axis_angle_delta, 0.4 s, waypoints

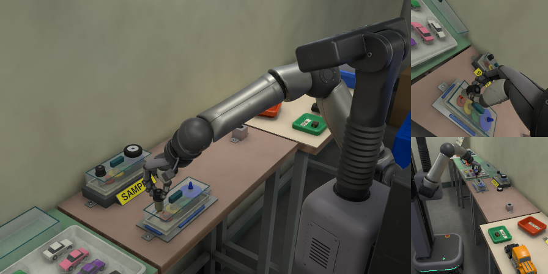R 405 203 105, 0 0 -100, 97 23 0, 16, tips 13 24 104, 21 51 105, 6 53 105, -9 37 46. Base. Camera -283 669 712, 65 -58 -49, -66 -75 1

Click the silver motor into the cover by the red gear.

position: 0.0 -0.1 -0.6; rotation: 0.84 0.36 0.40 0.2; gripper: 0.1; thumb: 0.2 1.9 -0.6; index: -0.3 -1.0 -0.3; middle: -0.1 -0.8 -0.4; ring: 0.0 -0.1 0.1
base: 0.0 0.0 0.0
